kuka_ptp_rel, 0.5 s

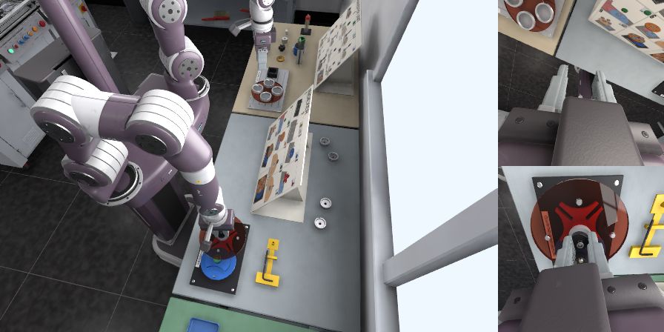R joints -11 14 64 100 -22 0 -77, 304 -142 905, 2 0 -100, 94 34 2, 22. L joints 52 -3 21 123 0 39 -26, 229 402 1131, 0 -1 -100, 45 -89 1, 38. Torso joints 823. Base. Camera 520 -375 1737, -23 50 -84, 93 38 -3

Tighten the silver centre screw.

R: PTP_REL {A1 0.15, A2 1.57, A3 -2.23, A4 1.11, A5 -30.17, A6 -0.45, A7 -27.85}
R: GRIP(0.3)
L: PTP_REL {A1 -0.06, A2 -0.01, A3 -0.01, A4 0.02, A5 -0.02, A6 0.00, A7 0.08}
